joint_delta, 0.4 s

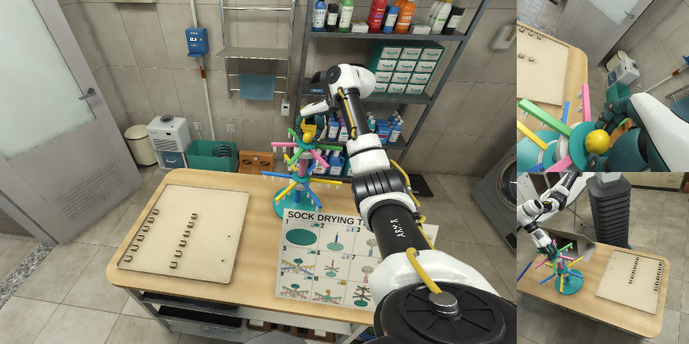R joints 50 44 67 57 -94 -37, 545 -519 364, 0 0 -100, 90 44 0, 32, tips 15 23 124, 24 69 125, 6 70 125, -10 40 60, -22 40 54. Torso joints 440. Base. Head -30 42. Camera 65 -48 790, 64 -37 -67, -50 -87 0

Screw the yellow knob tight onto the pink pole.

R570482401505449355501t500500500i500500500m500500500r500501505l500500502 B500500500
